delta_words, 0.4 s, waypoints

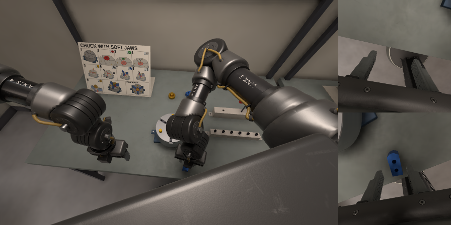R 80 620 165, 0 100 0, 95 1 -30, 46. L -199 538 162, 0 100 0, 100 0 -9, 69. Base. Head -17 56. Camera 1511, 0 82 57, 100 0 0

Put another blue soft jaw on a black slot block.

R right 1 down 43 away 1 ccw 1 L right 0 B500500500
